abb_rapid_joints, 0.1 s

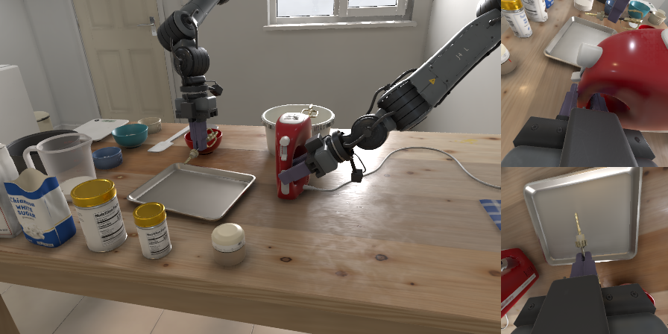R joints 8 54 -26 81 -59 -27 80, 406 -447 109, 15 8 -99, 2 -100 -8, 4. L joints 33 -5 -76 38 -24 11 19, 424 -205 73, 12 -83 -55, -99 -15 1, 27. Torso joints 687. Base. Camera 1111 22 454, -81 -38 -45, -40 92 -5
T_ROB_R: MoveAbsJ [7.6,54.4,-26.0,81.3,-58.6,-26.8,80.0], vmax, fine, tool0;
T_ROB_R: g_MoveTo 3.9;
T_ROB_L: MoveAbsJ [33.3,-4.9,-75.6,38.0,-23.6,10.9,19.0], vmax, fine, tool0;
T_ROB_L: g_MoveTo 27.2;
Set_torso [686.5];
Set_base [0.0,0.0,0.0];

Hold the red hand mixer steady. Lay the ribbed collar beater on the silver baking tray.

T_ROB_R: MoveAbsJ [16.2,48.4,-30.0,67.3,-56.5,-28.8,72.3], vmax, fine, tool0;
T_ROB_R: g_MoveTo 0.0;
T_ROB_L: MoveAbsJ [33.3,-4.8,-75.6,38.5,-23.2,10.2,18.7], vmax, fine, tool0;
T_ROB_L: g_MoveTo 0.4;
Set_base [-0.2,0.0,0.0];
